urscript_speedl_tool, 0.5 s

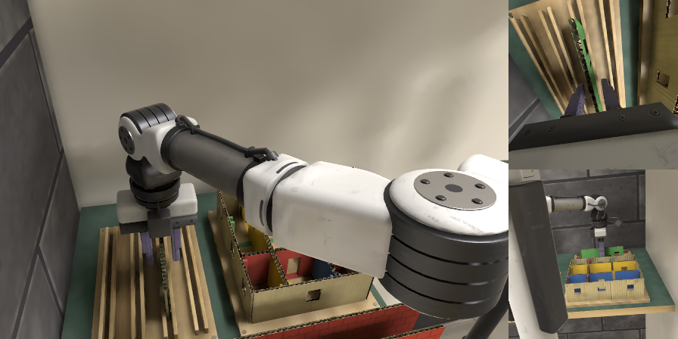R -122 465 446, 0 100 1, 96 0 27, 30. Base. Camera 521, 3 55 84, 100 -6 0

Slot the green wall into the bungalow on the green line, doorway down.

speedl(in_tool([0.000, 0.000, 0.002, 0.00, 0.00, 0.00]), a=5)
rq_move(255)
set_base([0.000, 0.000, 0.000])
